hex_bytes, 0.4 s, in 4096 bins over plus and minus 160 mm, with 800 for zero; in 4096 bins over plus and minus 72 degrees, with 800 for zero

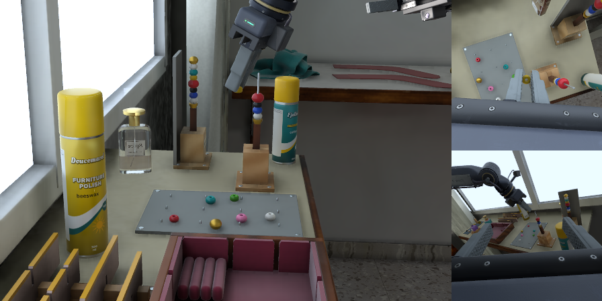R 316 65 1181, -85 7 -52, -48 28 83, 110. L 21 182 966, -36 92 17, 43 0 90, 13. Camera 374, 1 29 96, 100 -2 0

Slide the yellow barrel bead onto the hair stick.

8008027FB8008008000007ECAF668F7F680082BFFF
